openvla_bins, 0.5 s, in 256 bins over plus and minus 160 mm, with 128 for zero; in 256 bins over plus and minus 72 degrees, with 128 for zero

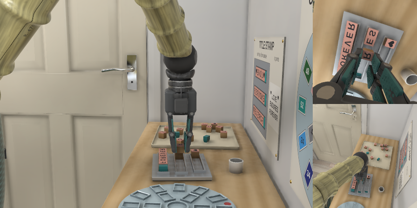R 64 106 951, 1 98 18, 100 -1 0, 21. Camera 1150, -1 -98 -18

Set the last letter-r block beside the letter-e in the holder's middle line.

128 144 136 127 128 129 40
